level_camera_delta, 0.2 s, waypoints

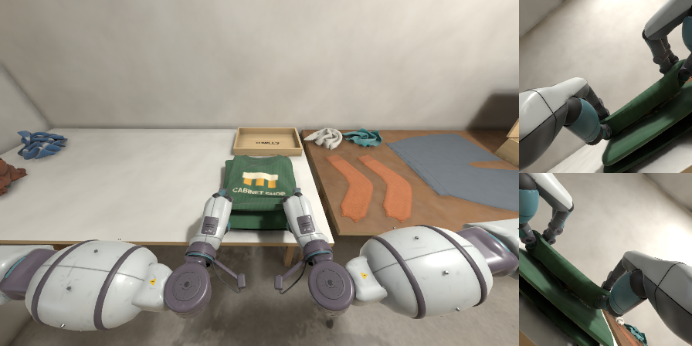R 95 428 367, 1 54 84, -20 -82 53, 2, tips 26 40 154, 30 64 155, 3 60 155. L -100 431 367, 1 55 83, -11 83 -55, 4, tips 17 -40 153, 29 -62 155, 10 -66 157. Base. Head 0 40. Camera 514, 0 64 77, 100 0 0

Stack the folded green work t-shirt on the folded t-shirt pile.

R500509494502500500498t500538484i498472487m503488494 L500509493502500500496t509463486i499523489m497516491 B500500500
